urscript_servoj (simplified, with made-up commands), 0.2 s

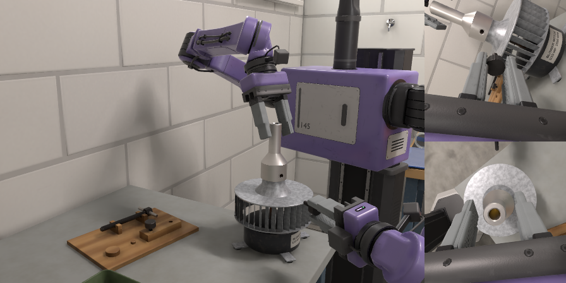R joints 117 20 88 99 94 82 -28, 423 87 259, 5 40 -91, 99 -13 0, 50. L joints 93 66 62 86 153 104 134, 459 227 139, -25 -97 0, -21 5 -98, 23. Torso joints 634. Camera 1036 624 440, -61 -75 -24, -77 63 0
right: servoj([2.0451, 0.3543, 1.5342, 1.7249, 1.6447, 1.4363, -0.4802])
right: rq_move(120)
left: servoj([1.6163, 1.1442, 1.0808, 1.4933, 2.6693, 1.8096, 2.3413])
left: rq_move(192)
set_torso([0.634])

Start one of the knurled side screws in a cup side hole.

right: servoj([2.0549, 0.3618, 1.5398, 1.7256, 1.6511, 1.4499, -0.4879])
left: servoj([1.6163, 1.1447, 1.0810, 1.4942, 2.6698, 1.8093, 2.3412])
left: rq_move(255)
